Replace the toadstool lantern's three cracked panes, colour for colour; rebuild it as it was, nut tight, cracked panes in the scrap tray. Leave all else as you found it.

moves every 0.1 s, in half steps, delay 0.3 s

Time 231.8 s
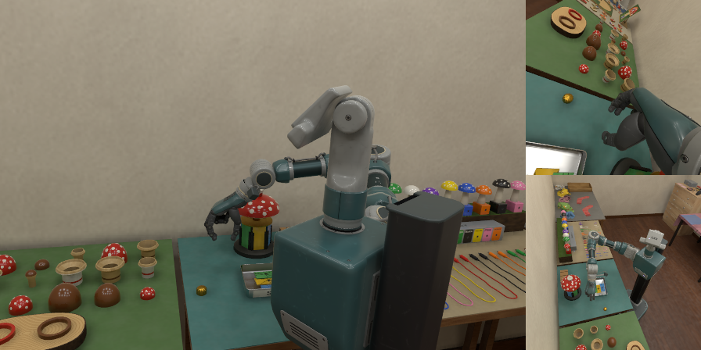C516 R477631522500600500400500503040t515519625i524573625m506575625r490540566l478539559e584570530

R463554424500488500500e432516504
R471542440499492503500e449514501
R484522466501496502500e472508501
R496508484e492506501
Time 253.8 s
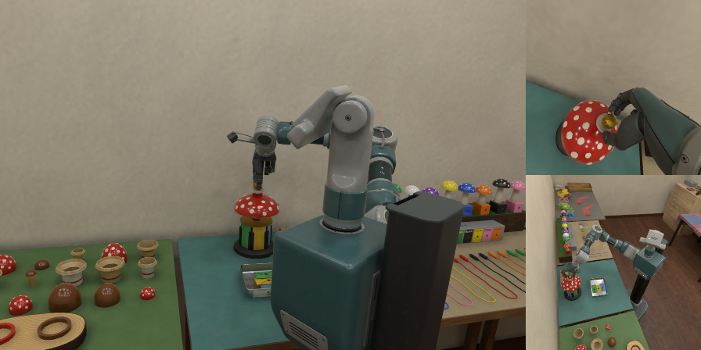C516 R502601569501600500487501599039t515520625i524573625m507574626r490540566l479539560e585556526

R501498497501398502500
R499498498501400502500
R500498500500400500500
R499500498500398500500
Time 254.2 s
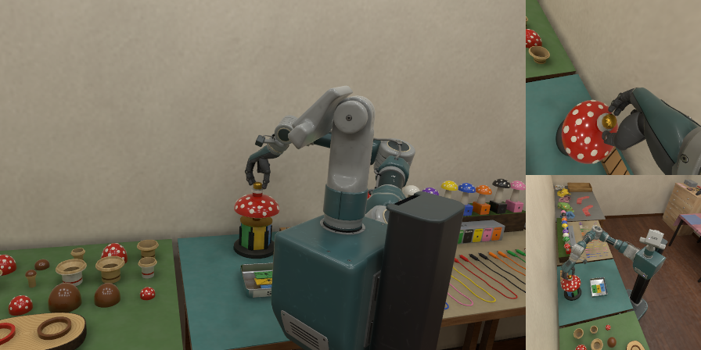C516 R502601569501600500423501564039t515520625i524573625m507574626r490540566l479539560e597565525

R500500496500394500500
R501500497500392500500t500504500i500497501m500495500
R501500497500390500500t500505500i500496501m500494500
R500500496500402500500t500505500i500495500m500494500
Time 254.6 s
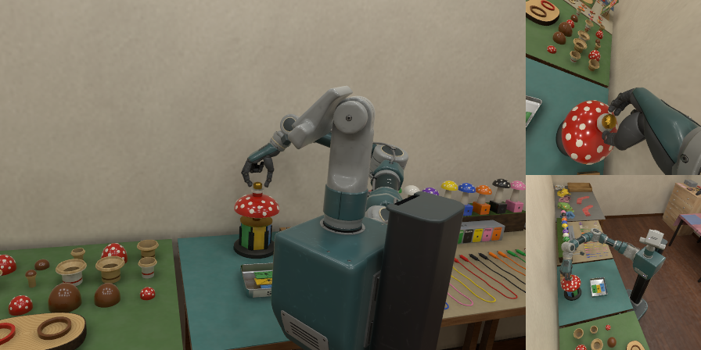C516 R502601570501600500400501508039t515520625i524573625m507574626r490540566l479539560e594569528

R500498494500440500500t500505500i500493500m500494500
Rt500505500i500493500m500494500
R504498494502496499500t500500499i500494500m500500499
Rt500503499i500497499m500497499
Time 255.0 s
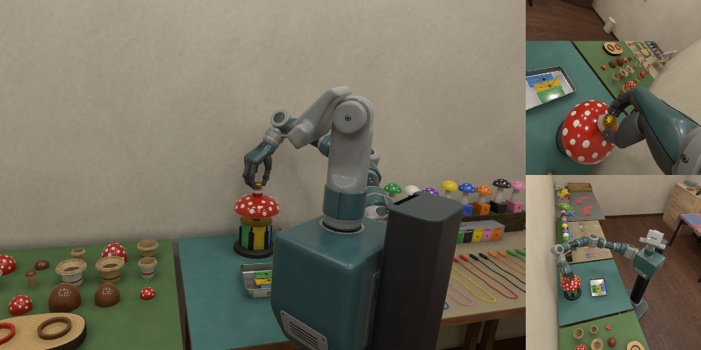C516 R501601569499600500424499434028t515525625i524568626m507568626r490540566l479539560e575571532

R501500497t501511497i499495498m499493497r500500498l500500498
Rt502516496i499493497m499490497r500500497l500500497
Rr500500497l501500497
R502498499500512500500i498492498r500500497l501501497
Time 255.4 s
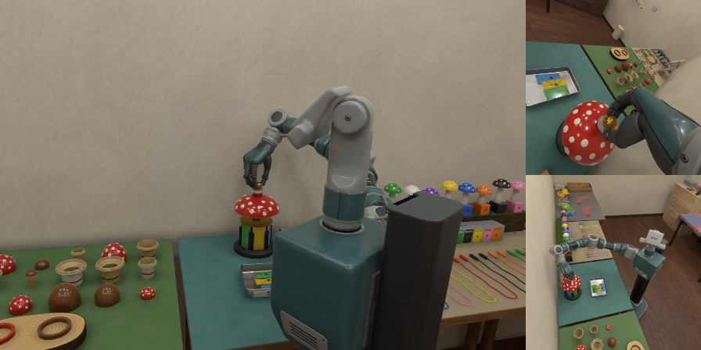C516 R502601569499600500428500431025t515526624i524565626m507566626r490540566l479539560e572571532

R502498499500528500500t501517496i498491498m500490496r500500497
R502498499500558500500t501519495i498490497m500489496r500500497l500500498e564498493
R502498499502588499500r500500497l500500498
R502498499502608499500m499488495l500500498
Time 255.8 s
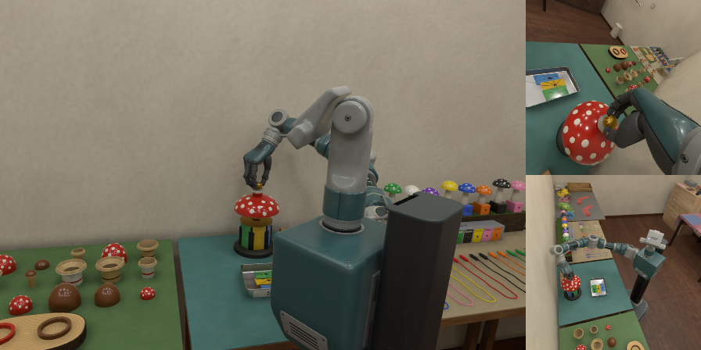C516 R502601569500600500424500435022t515528624i524565626m506566626r490540562l479540556e573571532

R500498500501612502500r500501498l500501498e584500479
R500498500501610502500
R502498499501608502500e544486482
R502498499501606502500r499501499l500501498
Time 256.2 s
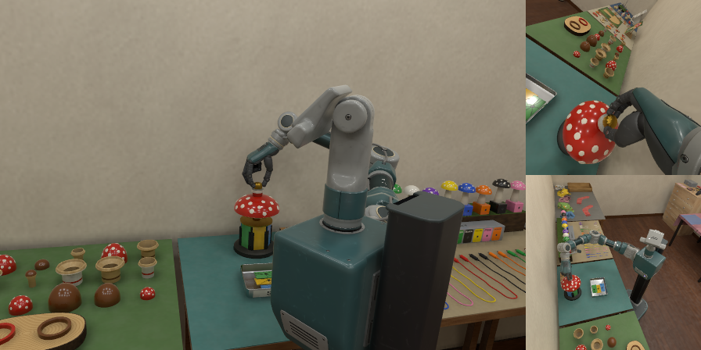C516 R502601569501600500401501489022t516529624i524565626m506566626r491540559l479540553e588571530

R502498499503606501500
R502498499502606499500e480466498
R502498499500610500500t499518495i498489497r500501499
R503498501500614500500e436450502
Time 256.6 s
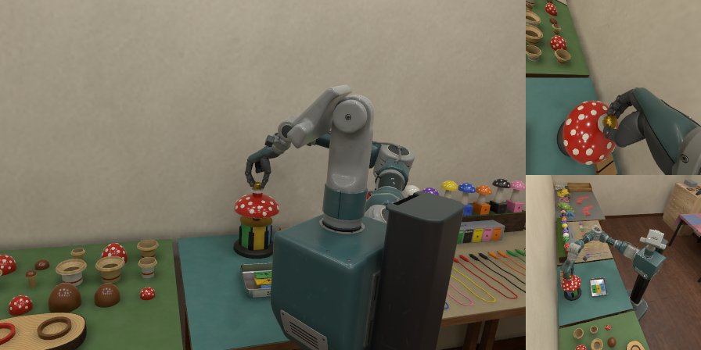C516 R502601569500600499419501559022t516528624i524565626m506566626r490541557l478541552e598568526

R504498500502618499500
R506498500501618497500
R506500498501616497500e397466501
R506500498501616497500t499520494m500490496r500501499
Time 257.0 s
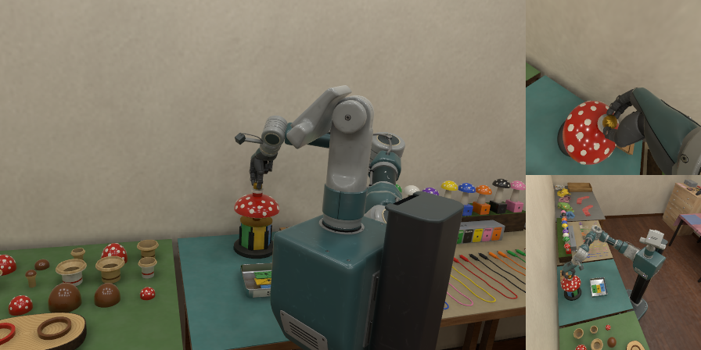C516 R501601570500600499483501598022t516528624i524564626m506565625r490542556l478542551e590561526

R507500497501616497500
R507500497499608498500e401498495
R507500495499580498500e425492490
R505500496499548498500t499514496i499495498m500494498e451492490
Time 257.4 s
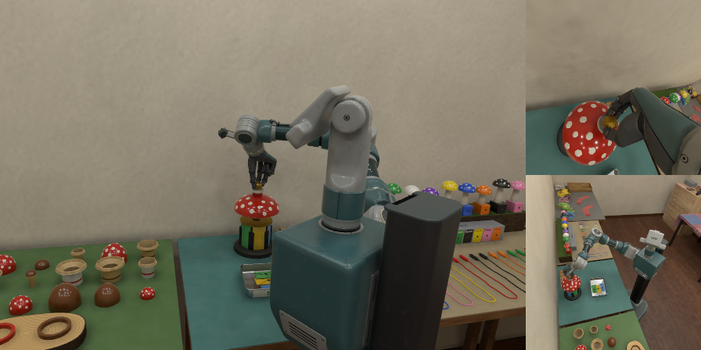C516 R501601570499600500559500581022t516527625i524563625m506564625r490543556l478542551e571554526

R506500493499522498500t500503500i500499500m500499500
R504500494t501500500i500501500m500501500
Rt501500500i500502500m500502500
Rt500500499i500503500m500503500
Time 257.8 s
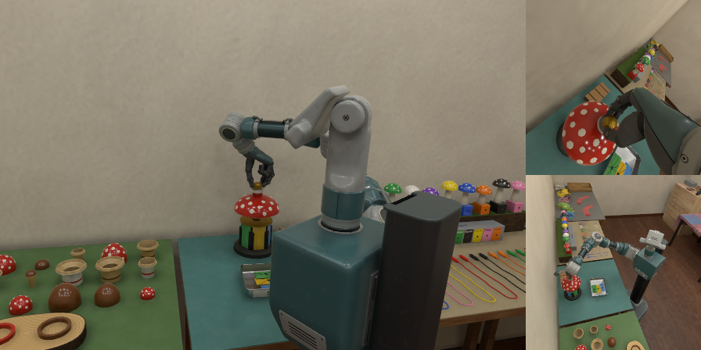C516 R502601570499600500589501546022t515526625i524563625m506564625r490543556l478542551e556552525

Rt499500499i500503500m500503500
Rt499496499i500508500m500507500r500499502l500499501
Rt499496500i500508500r500497503l500498505
Rt499496500m500505500r500498506l500499504
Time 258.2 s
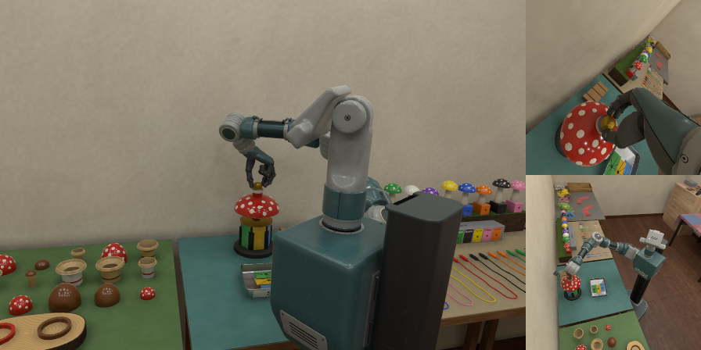C516 R502601570500600499591500543028t517522625i524565625m506566625r490543556l478542551e555552525

Rt499500500r500499504l501498504
R498498496502488499500l501499504
R499498498502450499500r500500502l501499504
R501498497501412502500t500501500r500500502l500501503e577490503
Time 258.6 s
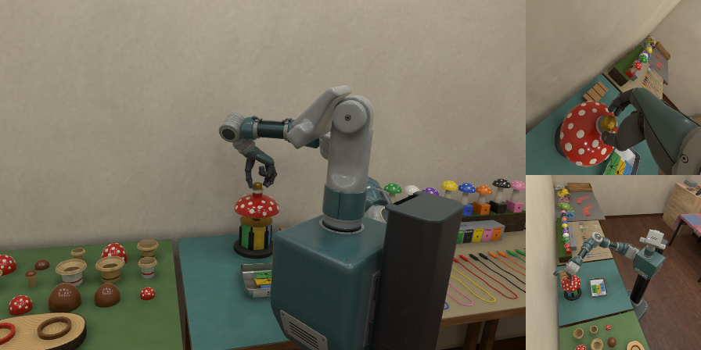C516 R502601570500600499590500543040t515518624i524573625m506573625r490540560l478540555e555552525

R503496497501392502500r500500502l500500502
R500496496501390502500r500500502l500500501
R498498496500390500500r500500502e598524503
R497500497500390500500r500500502
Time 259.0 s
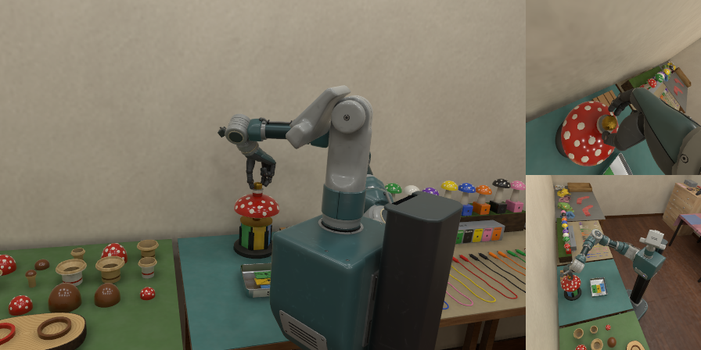C516 R502601570500600500566500575039t515520624i524574625m506574625r490540563l479539559e563551525

R498498496500390500500
R500498496501392502500e584548498
R501498497501392502500
R498498496501392502500
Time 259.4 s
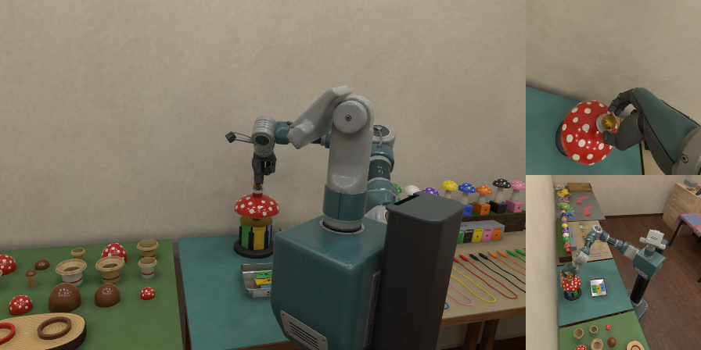C516 R502601570501600500495500600039t515520624i524574625m506574625r490540566l478539560e583555525

R499500498500394500500
R499500498500398500500
R500498500500400500500
R501498497500400500500
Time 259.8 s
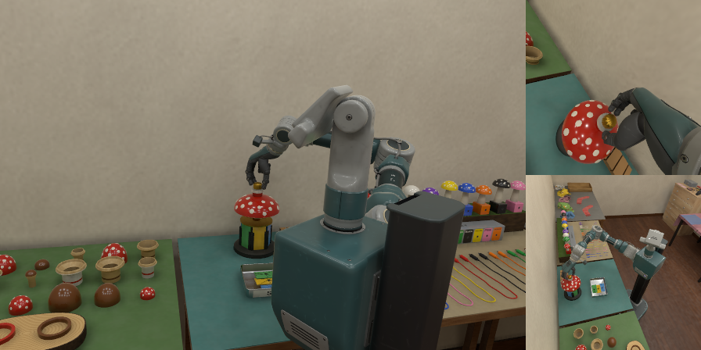C516 R502601569501600500427500569039t515520624i524574625m506574625r490540566l478539560e597564525

R501498497500398500500
R500500496500394500500t500502500i500498500m500498500
R500500496500390500500t500505500i500495500m500495500
R500500496500392500500i500495500
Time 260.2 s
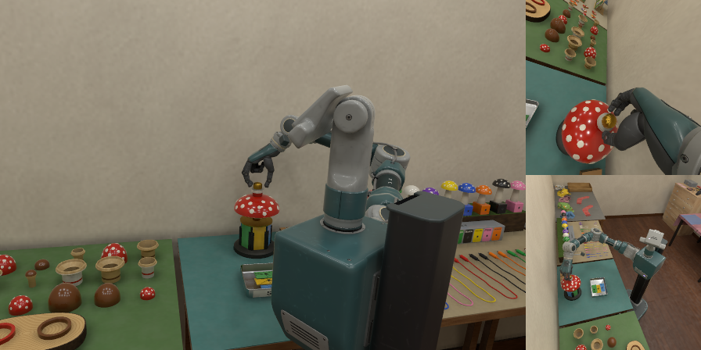C516 R502601569501600500400501506039t515520624i524574625m506574625r490540566l478539560e595569527

R498500496500424500500t500504500i500495500m500495500
R500498496500464500500t500504500i500495500m500495500
Rt500504500i500495500m500495500
Rt500504500i500495500m500495500
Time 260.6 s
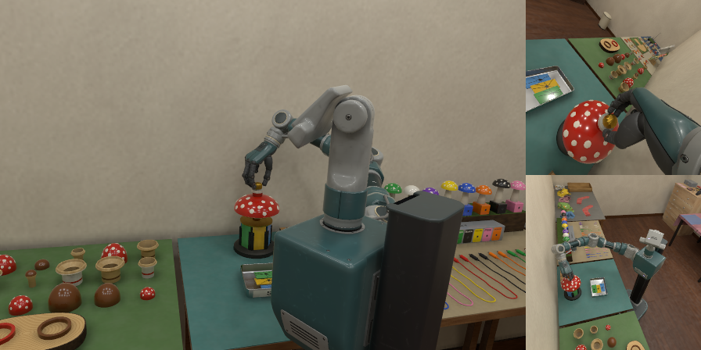C516 R502601569500600500417500444031t515524624i524570625m506570625r490540566l478539560e577571531

Rt500502499i499498499m500498499
Rt501509497i499495498m500494497r500500498l500500499
R501500497t502517495i498492497m500491496r500500497l501500497
R501498497500506500500t502519494i498490497m500489495
R500498496500520500500m499490496r500500497l501501497e519498499
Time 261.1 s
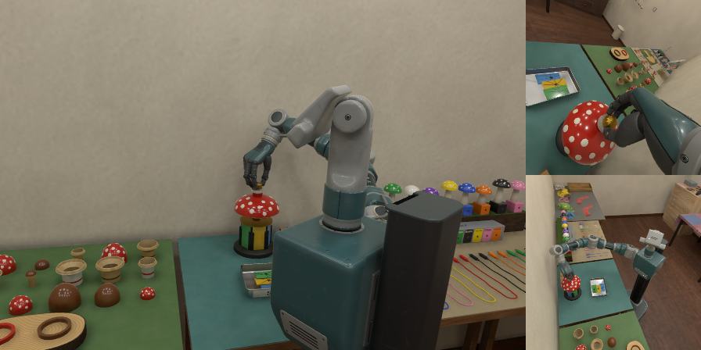C516 R502601569499600500428499431024t515527625i524565626m506566626r490540566l478539560e572571532

R500498496500544500500t501513497i499493498m499492497r500500497l501501497
R500498496502576499500t501512497
R501498497502600499500t501513497r500500497l500500498e595500483
R501500497501612502500t502515496i499492498m500491497l500500498
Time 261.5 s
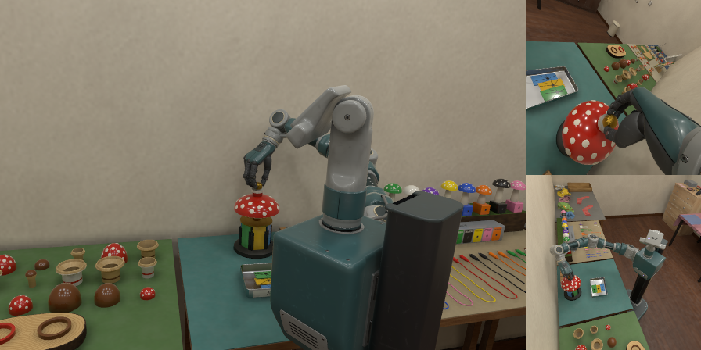C516 R502601569500600500421500438022t515528624i524565625m506566625r490540562l479539556e574571532

R501500497501610502500t502517495i498490497m500490496r500501497l500500498e575492476
R501498497501606502500l500501498
R499498498501602502500m500489496
R499498498501602502500r499501499
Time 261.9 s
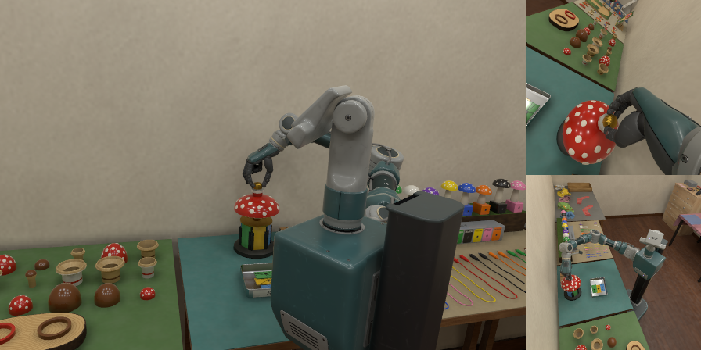C516 R502601569500600500400500501022t515529624i524565625m506566625r491540559l479540553e591571529

R501498497500604500500e488468496
R501500497500608500500m500490496r499501499l500501499
R501500497500612500500
R502500499500614500500t500516495r500502499e426454504
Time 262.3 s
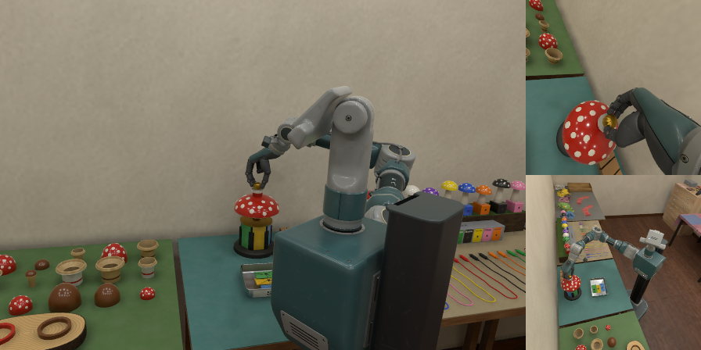C516 R502601569500600500425500566022t515529624i524565625m506566625r490541557l479541552e598568526

R502500499499614498500t500512497i499493498m500493497
R504500498499616498500
R504500498499616498500t500515496i499492498m500492497e394470500
R504500498500616500500t500517495i498491498
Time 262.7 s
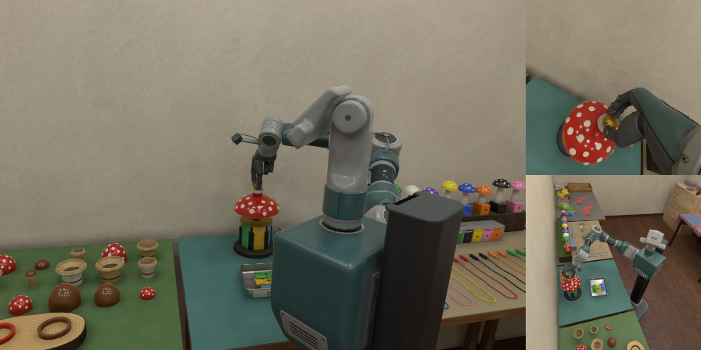C516 R502601569500600500493500600022t516528624i524565625m506565625r490543556l478542551e588560526

R505500496499614498500t500519494m499492497
R505500496499592498500
R505500496499562498500t500518495i499493498e444504495
R505500496500532500500t500508498i500497499m500497499
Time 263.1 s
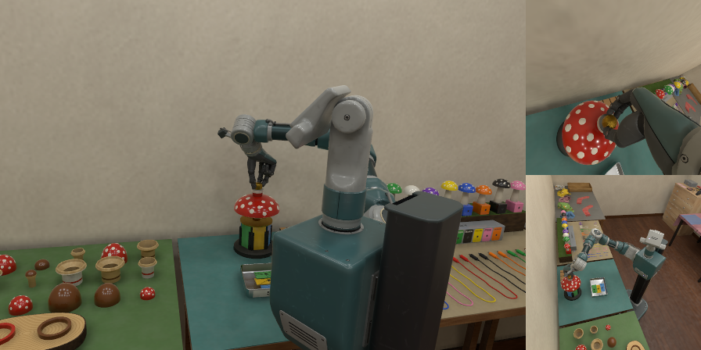C516 R502601570499600500567500574022t516527624i524564625m507564625r490543556l478542551e568553526

R505500496500514500500t501500500i500501500m501500500
Rt500499500m501502500
Rt500499500i500502500m500503500
Ri500503500m500503500
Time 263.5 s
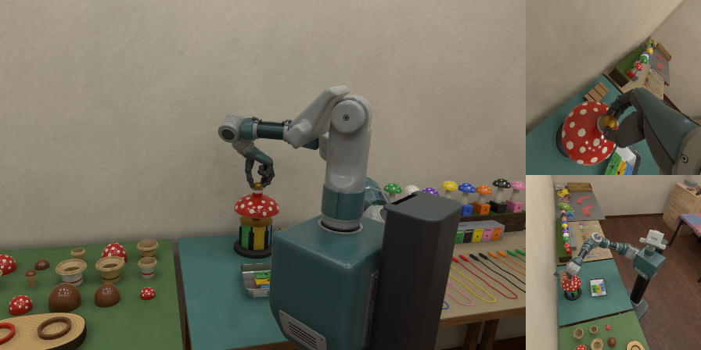C516 R502601569500600500590500543023t515526624i524564625m506564625r490543556l478542551e556554525

Rt500499499i500504500m500504500
Rt499496499i500507500m500506500r500498503l500498504
Ri500506500r500496505l500499503
Rt499497500m500504501r500499505l501498506
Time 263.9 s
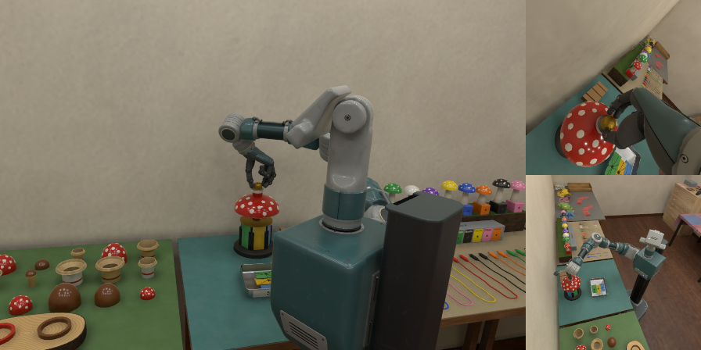C516 R502601569500600500591500542029t516522625i524567625m506567625r490543556l478542551e556554525

R500498496500498500500t500500501r500500503l501499504
R498498496500468500500r500500502l500500503
R498498496500428500500r500500502l500500502e559490502
R500498496500400500500t500501500r500500502
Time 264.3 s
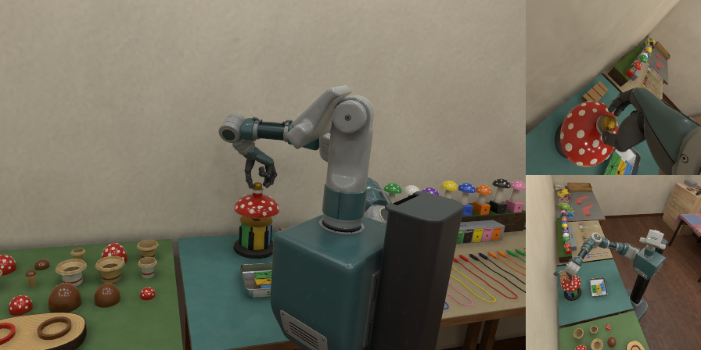C516 R502601569500600500591500542039t515519624i524573625m506573625r490541561l478539556e556554525

R502496495501390502500r500500502
R498496496501390502500r500500502l501500501e603518504
R499498498501390502500r500500502
R498498496500390500500
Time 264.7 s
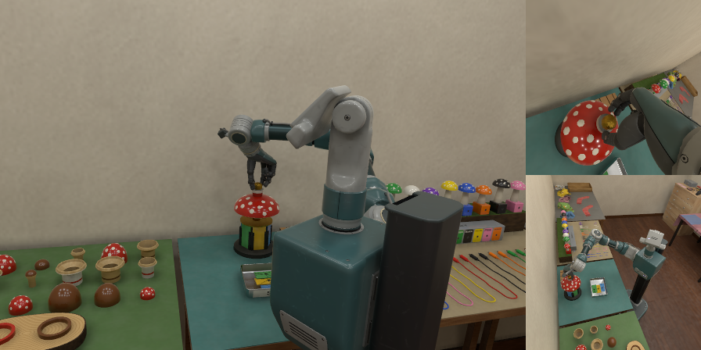C516 R502601569501600500559500581039t515520625i524573625m506573626r490541563l478539558e566553526

R498498496500390500500r500499501e587544497
R498498496502390499500
R498498496501392502500
R501500497501394502500
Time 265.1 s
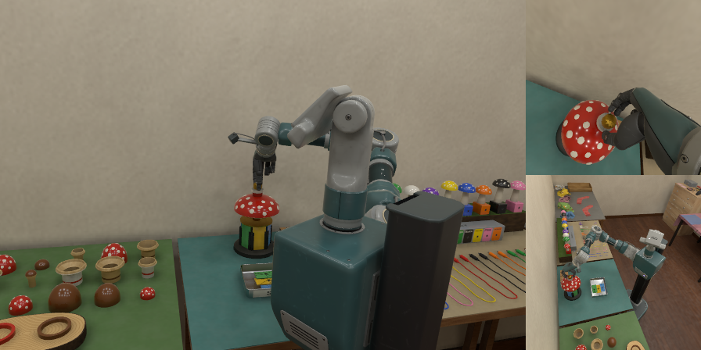C516 R502601569501600500485501599038t515520625i524573625m506573626r490541566l479539559e586558526

R502500499499398503500e520530501
R499500498500400500500
R499498498500400500500e477524513
R499498498500398500500
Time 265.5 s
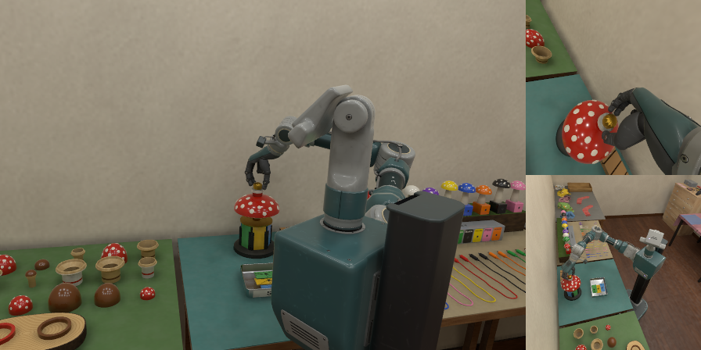C516 R502601569501600500427500569038t515520625i524573625m506573626r490540566l479539559e597567526

R501500497500394500500
R500500496500392500500t500505500i500496500m500495500
R500500496500390500500t500506500i500495500
R498498496500404500500t500506500i500495500m500494500
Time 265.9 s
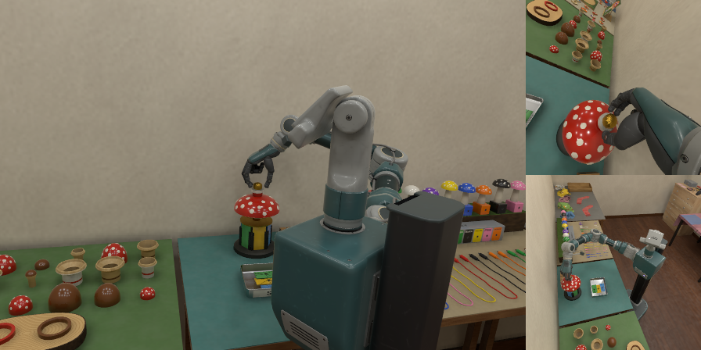C516 R502601569500600500400500497038t515520625i524573625m506573626r490540566l479539559e594571528

R498498496500444500500t500505500i500495500m500494500
R502498495t500505500i500495500m500494500
Rt500501500i500495500m500494500
Rt500504499i499499500m500497499
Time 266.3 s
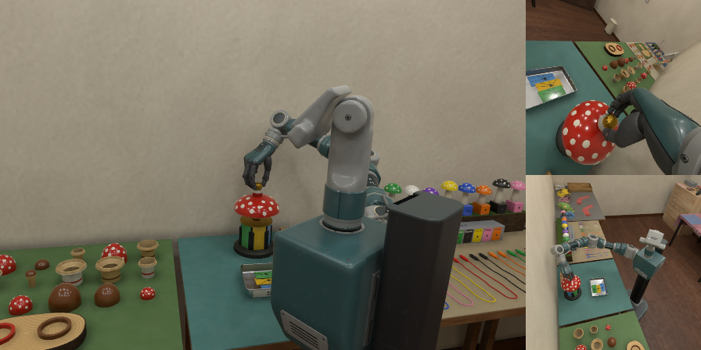C516 R501601569499600500425499433027t515526625i524568625m506568626r490540566l479539559e575572532

Rt501512497i499496499m500493497r500501498l500500499
R501500497t502520494i499493497m500491495r500500497l500500497
Rt502522493i499491497m499489495r500500497
R501498497500512500500t502519494i499492497r500500497l501500497
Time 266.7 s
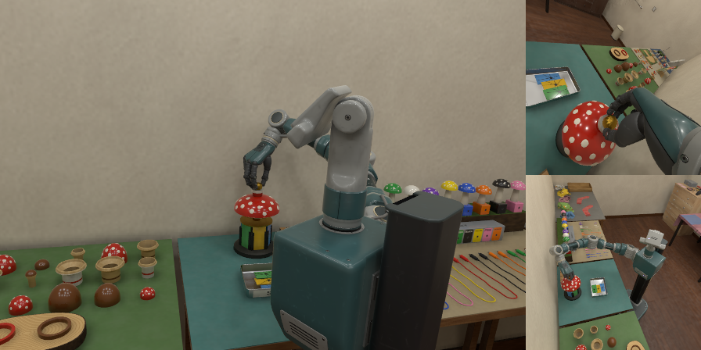C516 R502601569499600500427499431025t515526625i524565626m506566626r490540566l479539559e572572532

R500496496500528500500t501513497i499495499m500491497r500500497e531496496
R501496497502560499500r500500497l501501498
R501496497502592499500t501514496i498494498m500490496r500500497l500500498
R501496497501608502500t501517495i498493498l500500498e598500480
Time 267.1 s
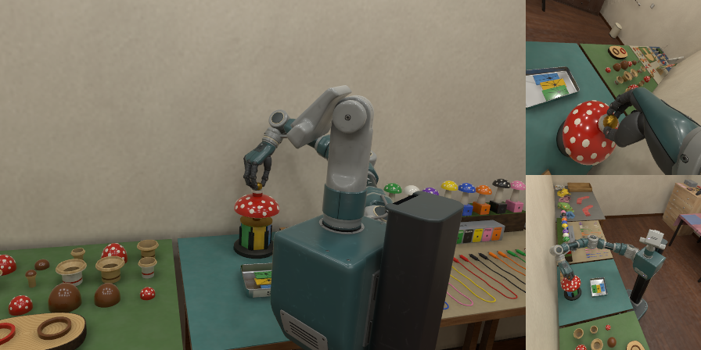C516 R502601569500600499424499435022t516528624i524564625m505566626r490540562l479539556e573572532

R502496499501612502500t501519494i498491497m499488495r500501497l500500498
R502496499501610502500l500501498
R502496499501608502500m500487495
R502496499501604502500r499501499l500501499e519478488
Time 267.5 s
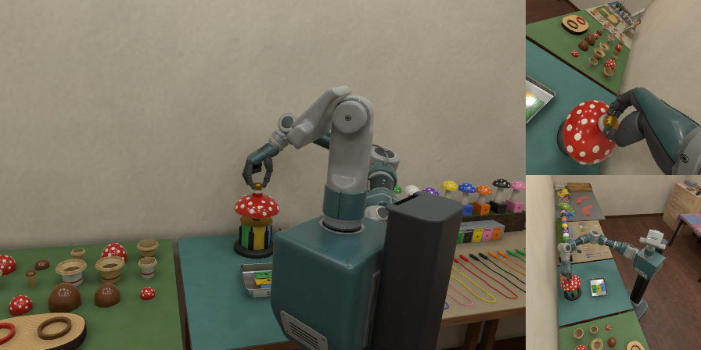C516 R502601569501600500400501491022t516529624i524565625m506566626r490540559l479540553e589572529

R502496499502604499500l500501499
R502496499502606499500
R502496499502612499500r500502499
R504496498500616500500e436458507
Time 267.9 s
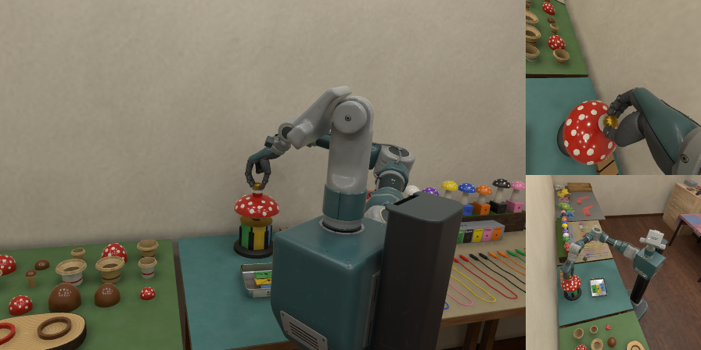C516 R502602569500600499420501560022t516529624i524565625m506566626r490541557l478541551e598569526

R504496498502616499500
R504496500501616497500e404454502
R504498500499616498500
R506496498499616498500
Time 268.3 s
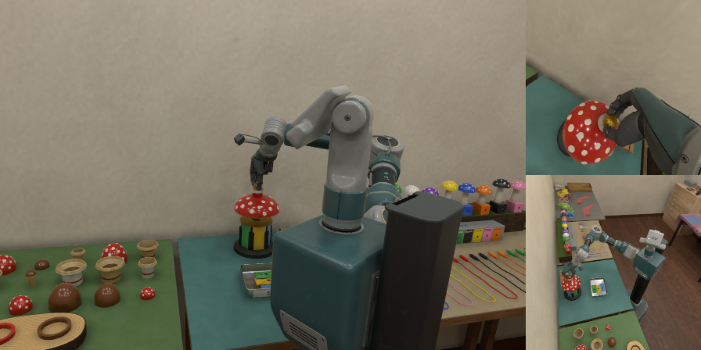C516 R502602569499600499485501599022t517529624i524565625m506566626r490543556l478541551e590562527

R506498498499616498500t498520494m500489496e391482492
R505498496499604498500e400480487
R507496495499576498500
R507498495499546498500t499513497i499496499m499494498
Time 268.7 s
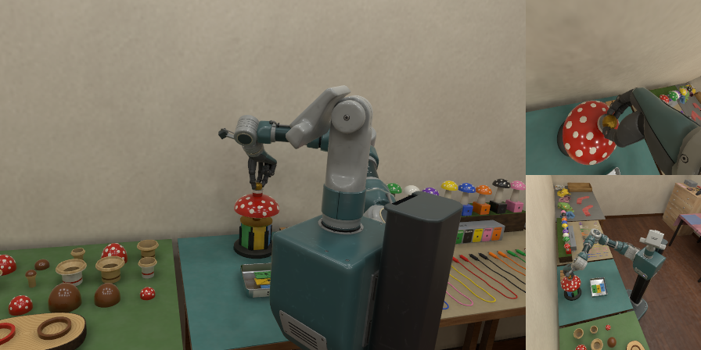C516 R502601570499600500552501585022t517527624i524564625m506564625r490543556l478541551e571555527

Rt501502500i500499500m499499500
R504498494499506498500t501500500i500501500m500501500
Rt501500500i500502500m500502500
Rt500500499i500503500m500503500
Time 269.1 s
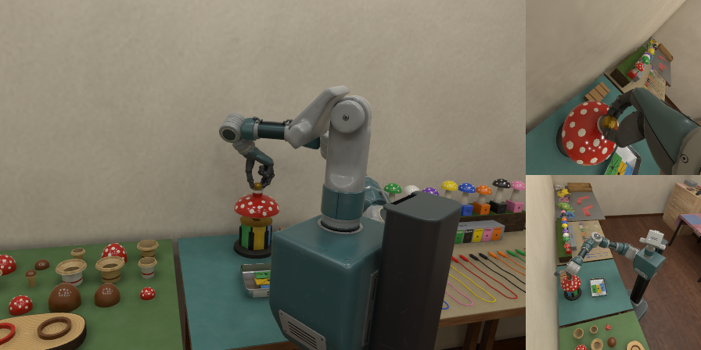C516 R502601570500600500590500543023t516526625i523563625m506564626r490543556l478541551e557553525

Rt499500499i500504500m500504500
Rt498496499i500507501m500508500r500498502l500499502
Rr500499504l500499503
Rt498498499i500504500r500497504l501498506
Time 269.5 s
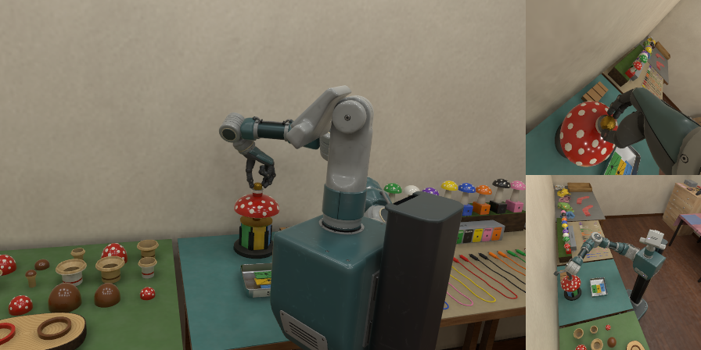C516 R503601569500600500591500542029t517522625i524566625m506566626r490543556l478541551e556553525

Rt499500500i500502500r500499506l500500504
R499498498500484500500r500500504l500500502
R499498498500444500500t500501500r500500504l500500502
R501498497500408500500e579492503
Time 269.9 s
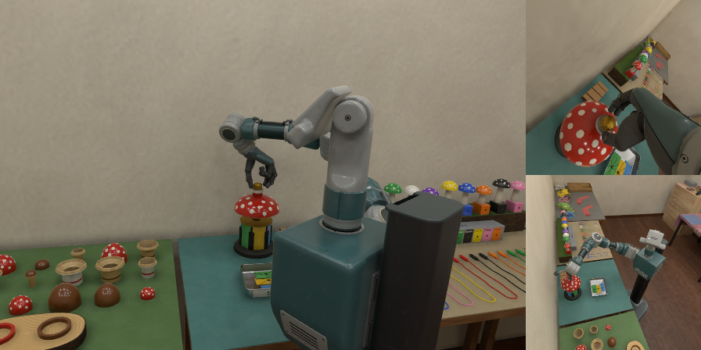C516 R503601569500600500590500543039t515519624i524572625m506574626r490541560l478540555e556553525

R500496496501392502500r500500502
R500496496501390502500l501500501
R498498496501390502500r500500501l501500501e600524502
R498498496500390500500
